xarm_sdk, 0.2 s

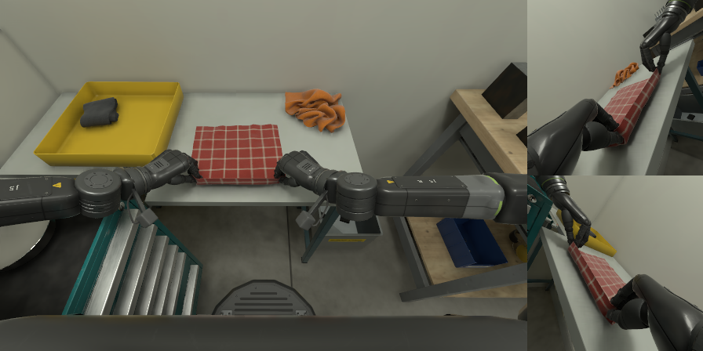R 399 -45 31, 33 27 -90, 69 58 43, 0, tips 15 41 125, 21 52 126, 4 49 126, -13 47 122, -28 49 109. L 401 182 30, 32 -27 -91, -69 59 -42, 0, tips 14 -42 126, 22 -51 126, 3 -48 126, -12 -47 122, -28 -49 109. Base. Head 0 55. Camera 71 1 529, 56 0 -83, 0 -100 0
right.set_servo_cartesian([398.9, -45.0, 30.9, 154.8, 0.2, 129.8])
right.set_gripper_position(0)
right.move_thumb(15.2, 40.9, 125.1)
right.move_index(21.5, 51.9, 125.9)
right.move_middle(4.1, 48.7, 126.0)
right.move_ring(-12.5, 46.7, 121.8)
right.move_little(-27.9, 48.5, 109.3)
left.set_servo_cartesian([401.3, 181.7, 30.2, -155.3, 0.0, -130.2])
left.set_gripper_position(0)
left.move_thumb(13.9, -41.6, 125.9)
left.move_index(22.5, -51.1, 125.8)
left.move_middle(2.9, -48.0, 126.0)
left.move_ring(-12.3, -47.2, 121.9)
left.move_little(-27.9, -49.4, 109.3)
base.move(0.0, 0.0, 0.0)
head.move(0.1, 55.0)

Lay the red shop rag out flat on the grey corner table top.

right.set_servo_cartesian([387.0, -44.5, 23.2, 155.0, 0.1, 129.8])
right.move_thumb(16.2, 57.2, 118.9)
right.move_index(20.0, 42.6, 122.0)
right.move_middle(4.6, 42.9, 123.0)
right.move_ring(-12.5, 46.6, 121.8)
right.move_little(-27.8, 48.5, 109.3)
left.set_servo_cartesian([389.4, 181.1, 22.4, -155.4, -0.1, -130.3])
left.move_thumb(17.0, -62.3, 119.0)
left.move_index(20.3, -40.2, 121.7)
left.move_middle(4.0, -43.6, 123.4)
left.move_ring(-12.3, -47.1, 121.9)
left.move_little(-27.8, -49.5, 109.3)
